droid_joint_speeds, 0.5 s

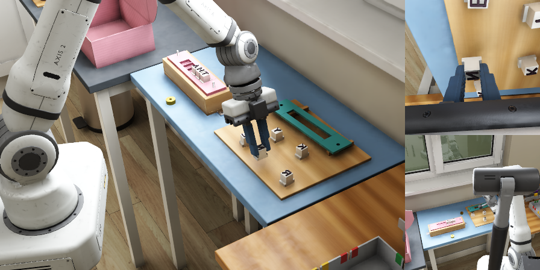R joints -21 27 117 -31 39 112, 523 100 56, 14 -29 -95, 91 41 1, 19. Torso joints 434. Camera 398 -949 877, 0 81 -59, 99 -7 -9

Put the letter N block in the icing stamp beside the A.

[-0.26, -0.29, 0.12, 0.06, -0.17, -0.98, 0.88, 0.000]
